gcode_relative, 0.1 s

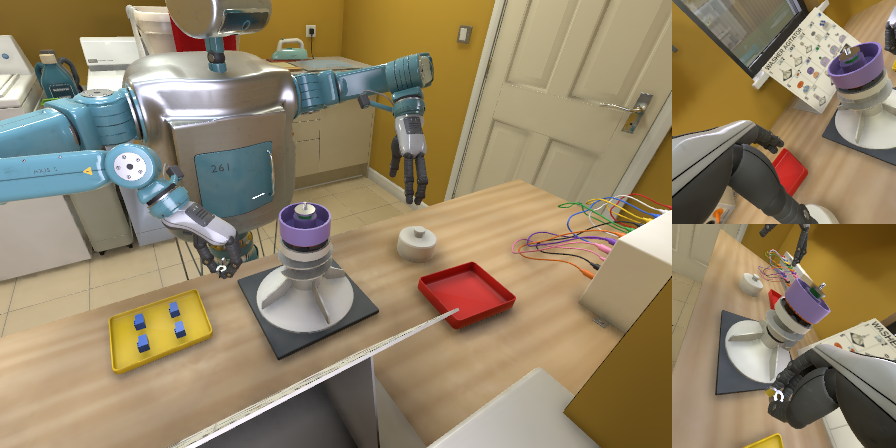R 436 -153 906, 0 0 -100, 75 66 0, 9, tips 15 33 124, 24 58 125, 6 57 125. L 507 224 1009, 0 0 -100, -91 42 0, 96, tips 15 12 123, 21 -106 124, 4 -106 125. Base. Camera 932 -271 1328, -66 51 -56, 58 81 4

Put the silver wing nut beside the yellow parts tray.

T1 G91 G1 X-0.8 Y-1.6 Z-19.1 A0.0 B0.1 C-2.1 S0.0
